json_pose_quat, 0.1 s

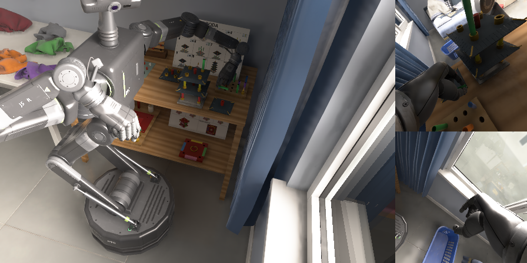R 207 -336 1161, 1 0 -100, 100 8 1, 23, tips 15 20 125, 15 73 125, 7 44 74, -10 40 66, -22 39 59. L 363 464 841, -26 4 -97, 18 98 0, 0, tips 15 -36 125, 16 -58 126, 7 -44 65, -10 -42 58, -22 -41 53. Base. Camera 500 -852 1757, -12 70 -70, 97 24 8
{"right": {"position": [0.207, -0.336, 1.161], "rotation": [0.004, 0.677, 0.736, 0.000], "gripper": 0.023, "thumb": [0.015, 0.020, 0.125], "index": [0.015, 0.073, 0.125], "middle": [0.007, 0.044, 0.074], "ring": [-0.010, 0.040, 0.066], "little": [-0.022, 0.039, 0.059]}, "left": {"position": [0.363, 0.464, 0.841], "rotation": [0.132, -0.088, -0.987, -0.010], "gripper": 0.000, "thumb": [0.015, -0.036, 0.125], "index": [0.016, -0.058, 0.126], "middle": [0.007, -0.044, 0.065], "ring": [-0.010, -0.042, 0.058], "little": [-0.022, -0.041, 0.053]}, "base": [0.000, 0.000, 0.000]}

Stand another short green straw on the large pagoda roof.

{"right": {"position": [0.207, -0.335, 1.161], "rotation": [0.003, 0.677, 0.736, 0.001], "index": [0.015, 0.074, 0.125], "little": [-0.021, 0.039, 0.059]}, "left": {"position": [0.361, 0.485, 0.864], "rotation": [0.132, -0.088, -0.987, -0.011], "thumb": [0.017, -0.045, 0.123], "index": [0.017, -0.050, 0.123], "middle": [0.007, -0.044, 0.064], "ring": [-0.011, -0.042, 0.057], "little": [-0.021, -0.041, 0.053]}}
